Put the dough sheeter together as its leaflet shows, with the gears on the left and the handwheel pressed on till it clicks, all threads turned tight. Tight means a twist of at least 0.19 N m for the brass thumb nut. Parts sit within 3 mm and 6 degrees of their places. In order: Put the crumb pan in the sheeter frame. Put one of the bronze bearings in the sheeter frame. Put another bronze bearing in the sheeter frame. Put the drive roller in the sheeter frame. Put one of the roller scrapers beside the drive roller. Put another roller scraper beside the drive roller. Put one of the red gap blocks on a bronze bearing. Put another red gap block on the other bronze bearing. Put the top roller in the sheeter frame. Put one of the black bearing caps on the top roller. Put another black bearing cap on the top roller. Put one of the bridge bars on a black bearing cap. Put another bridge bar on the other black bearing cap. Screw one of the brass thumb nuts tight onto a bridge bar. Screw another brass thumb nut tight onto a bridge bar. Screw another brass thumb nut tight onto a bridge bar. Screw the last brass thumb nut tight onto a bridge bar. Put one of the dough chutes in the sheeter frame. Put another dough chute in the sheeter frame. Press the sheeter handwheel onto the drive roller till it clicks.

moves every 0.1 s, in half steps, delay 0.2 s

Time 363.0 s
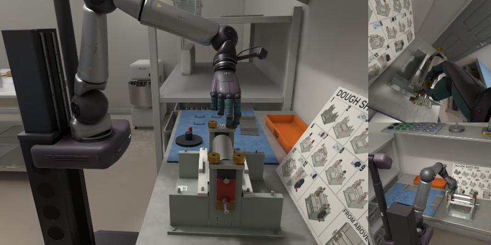C520 R530563424500600500488500401014t508533623i524561624m506562624r490540561l479539555e447482448

hold
hold
Rt513527489r500501499l500501499
hold
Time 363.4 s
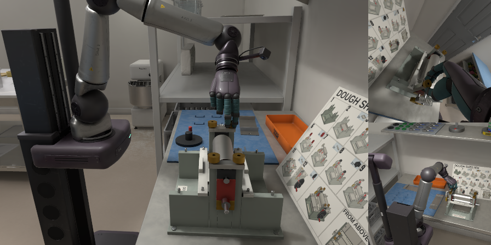C520 R529563424500600500485500401014t510532623i524561624m506561624r490541557l479540552e447482448

R499498498500516500500
R499498498500544500500t514528489r499501499l500501499
R501498498500570500500
R501498498500586500500e571536480
R501496498500576500500t516528488i497486495m500492496r500501499
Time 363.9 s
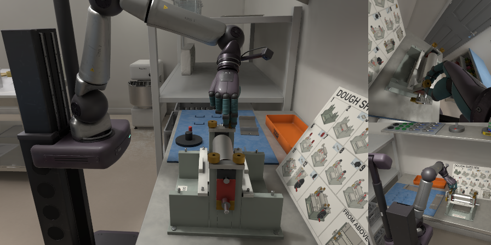C520 R529563425500600500466500406013t509533623i525561624m506559623r490542556l478542551e452484447

hold
R501496498500522500500t521526489
hold
Rt521525489i496485494
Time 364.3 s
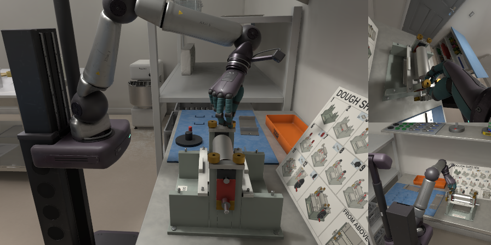C520 R529564425500600500438500421010t507535622i525561625m506558623r490543556l478542551e459488445

hold
hold
R499500498500500500500
hold
Rt520526489i498484494m499496499
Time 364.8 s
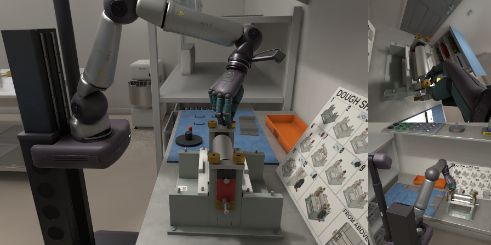C520 R528564425499600500438500422010t508535623i523562625m506557622r490543556l478542551e459488445

Ri497482493m500500501
hold
Rt514518493i498487495
R506496492501502498500t504505499i500496499
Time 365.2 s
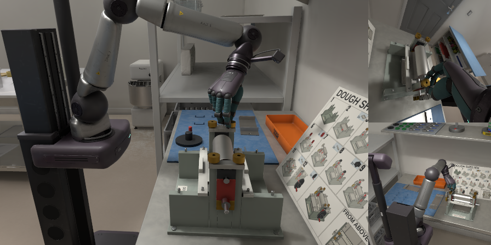C520 R528564426499600500438499422007t510536623i523563625m506553621r490543556l478542551e459488445

R507494489t500499500i501501500m500501499
Rt501497500i500503500m500503500
R506496492t502494500i500505500m500506500r500500501
Rt506490501i500508500m500514503r500499502l500500503
Rt507490501i500504500m501517503r500498506l500499504
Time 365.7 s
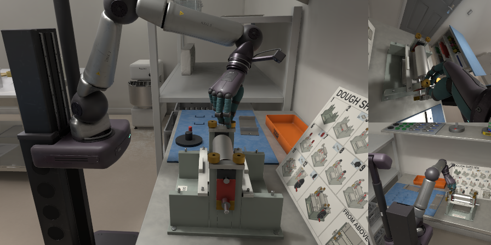C520 R528563425499600501437500422013t508532623i524565625m505555621r490543556l478542551e459488445

R503500495499500498500t504495501i500501500m501514503r500499504l501498506
Rm501504501l501499503
Rm500499501r500498503l500500502
Rt500501500r500498504l500500502
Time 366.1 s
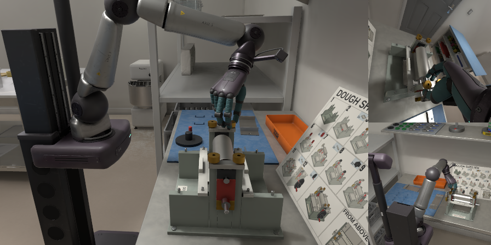C520 R530563424500600501437500422033t515523624i524571625m506571624r490541561l478541555e460488445

Rm500498500
R498498499500490500500m500499500r500500502
R498498499500454500500r500501501
R498498499500414500500r500501501l500499501
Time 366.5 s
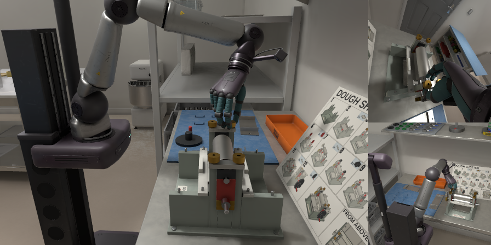C520 R529563424500600500437500422031t515524624i524570625m506570625r490539565l478540558e459488445

R496498501500384500500e403454519
R496498501499370498500l501499501
R496500501499366498500
R498500501499376498500
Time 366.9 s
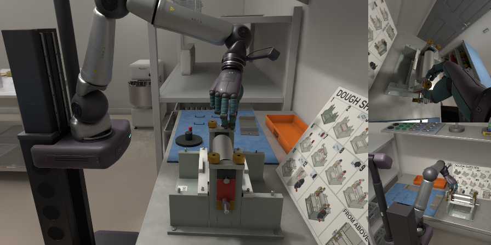C520 R530563424500600501471501404031t515524624i524570625m506570625r490540566l478539559e451483447

R498498501498414499500
R498498501498454499500
hold
R498498501
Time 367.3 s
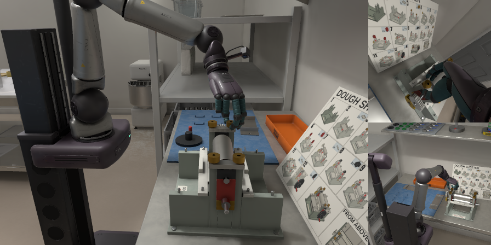C520 R529563424500600500542500409031t515524624i524570625m506570625r490540566l479539560e433477453

hold
Rm500499500
Rt500511500i500489500m500488500
hold
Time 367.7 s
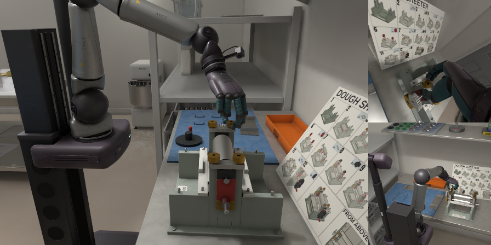C520 R529563424500600500545500411031t515524624i524570625m506570625r490540566l479539560e433477454

Rt500510500i500490500m500495500
Rt500501499i499499499m500499499
R498500501500518500500t501513496i498495498m500493497r500500499l500500499
R498500499502546499500t502524491i498489496m499487494r500500497l500500497
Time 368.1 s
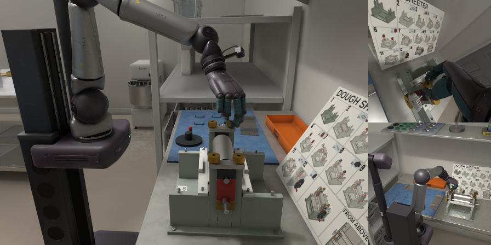C520 R529563424500600500545500411018t515529625i525562626m506562626r490540566l479539560e433477454

R498500499500572500500t502521493i498490497m499489495l501500497
R499500498500584500500t503520493r500500497e572524468
R498500499499572502500t505521493i498490497r500500497l501501497
R498498499500544500500t508523492i498489496m500489495
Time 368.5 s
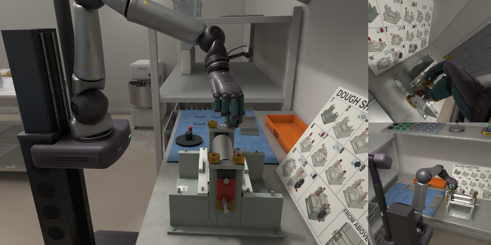C520 R530563424500600500514500401015t511531624i524561625m506560625r490540563l479539557e440479451

R498498499500520500500t510526490i498488495m500488495r500500497l500500498
Rt511528489i497487495m499487494r500500497l500500498
Rl500500498
Rt512528489r500501498l500501498
